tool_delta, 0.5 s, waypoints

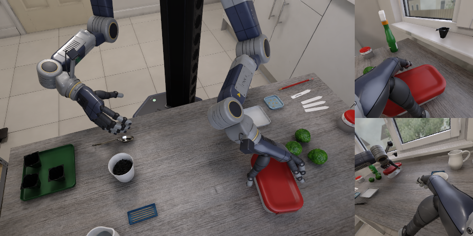R -168 536 441, 80 56 21, 32 -11 -94, 96, tips 15 -20 119, 21 114 120, 4 114 121, -12 115 117, -28 112 96. L 258 581 225, 16 85 -50, -99 16 -4, 96, tips 15 20 119, 21 -113 121, 4 -115 121, -13 -115 117, -28 -112 97. Camera 649, -1 80 60, 100 1 0

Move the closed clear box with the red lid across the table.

R500500500t500500500i500500500m500500500r500500500l500500500 L515495469t500500500i500496498m500500500r500500500l500500499
